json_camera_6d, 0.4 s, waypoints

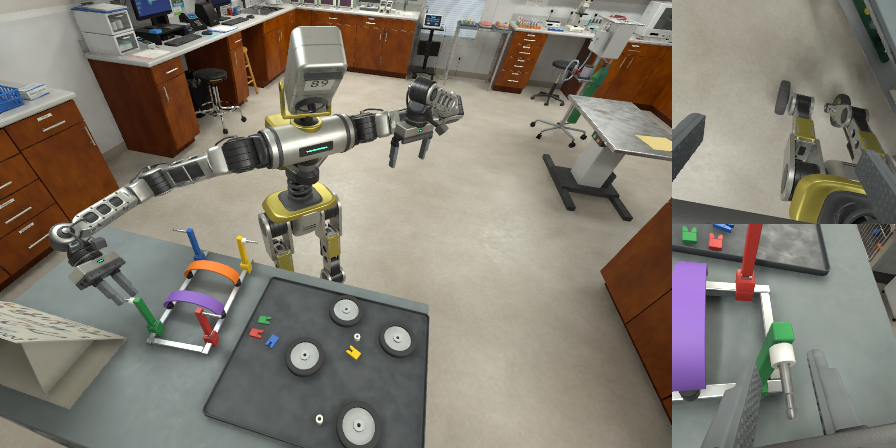R -554 189 816, 65 75 14, -12 28 -95, 34. L 225 -205 976, -5 74 67, -86 31 -40, 110. Base. Camera 883, 5 -74 -67
{"right": {"position": [-0.554, 0.189, 0.816], "rotation": [0.751, -0.602, -0.271, -0.121, 0.277, -0.953], "gripper": 0.034}, "left": {"position": [0.225, -0.205, 0.976], "rotation": [0.500, 0.601, -0.624, -0.865, 0.306, -0.398], "gripper": 0.110}, "base": [0.000, 0.000, 0.000]}

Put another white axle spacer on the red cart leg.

{"right": {"position": [-0.499, 0.167, 0.779], "rotation": [0.790, -0.613, 0.024, 0.137, 0.138, -0.981], "gripper": 0.037}, "left": {"position": [0.225, -0.205, 0.976], "rotation": [0.499, 0.601, -0.624, -0.865, 0.306, -0.397], "gripper": 0.110}, "base": [0.000, 0.000, 0.000]}
